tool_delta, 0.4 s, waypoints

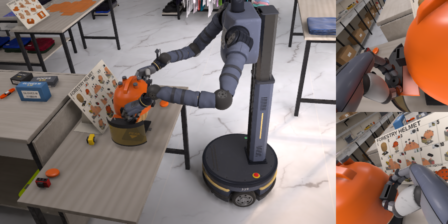R -244 938 1621, -23 43 -88, -97 0 25, 29, tips 16 25 124, 25 69 125, 8 69 125, -10 43 56, -22 42 51. L -269 963 1323, -16 97 21, 98 14 10, 23, tips 18 -28 124, 24 -66 126, 5 -65 125, -10 -40 63, -21 -40 57. Base. Camera 1163, -5 58 81, 100 9 0

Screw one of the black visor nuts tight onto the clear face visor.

R501500500500500500485t506544479i496475491m498478491r500499500l500500500 L500500500500500500507t499504500i500497500m501497500r500500502l500500502 B500500500
